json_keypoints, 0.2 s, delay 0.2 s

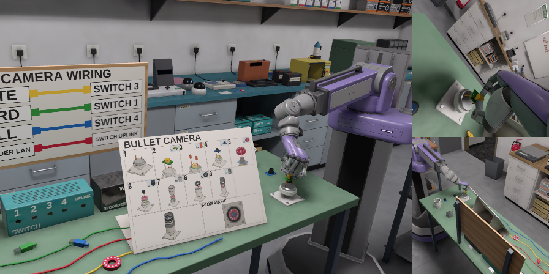R 616 -112 73, 31 -17 -93, 48 88 0, 0, tips 18 35 104, 19 59 104, 7 32 69, -8 29 64, -17 31 57. Base. Camera 1721 191 604, -82 -46 -35, -51 86 8
{"arm": {"points": [578.1, -91.4, 184.7, 611.2, -120.6, 72.6, 620.7, -103.0, 72.6], "thumb": [17.9, 34.9, 104.1], "index": [18.9, 59.4, 104.0], "middle": [6.9, 32.4, 69.5], "ring": [-7.6, 28.7, 64.3], "little": [-17.1, 31.0, 56.7]}, "base": [0.0, 0.0, 0.000]}

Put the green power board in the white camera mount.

{"arm": {"points": [577.9, -91.5, 180.3, 611.0, -120.6, 68.2, 620.5, -103.0, 68.2], "thumb": [16.9, 38.9, 101.1], "index": [19.9, 53.4, 102.0], "middle": [6.8, 32.0, 70.1], "ring": [-8.6, 28.7, 62.3], "little": [-16.4, 30.6, 58.0]}}
